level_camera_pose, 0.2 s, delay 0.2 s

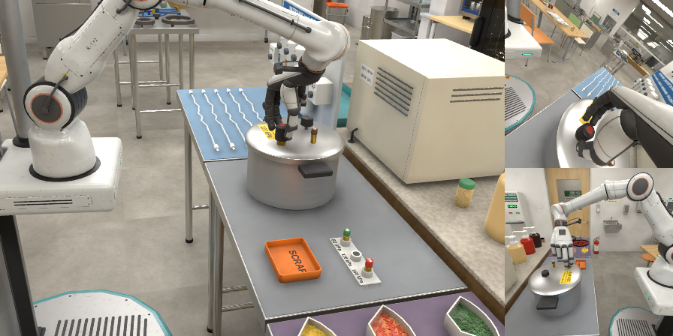R 103 513 1224, 1 100 0, -44 0 90, 46, tips 21 33 177, 33 100 178, 9 100 178, -14 57 94, -30 55 84. Base. Camera 735, 2 46 89, 100 -5 0
R526628556501600500456500590046t500500500i500500500m500500500r500500500l500500500 B500500500

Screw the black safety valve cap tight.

R526628556501600500456500590034t500508500i500495500m500493500r500500499
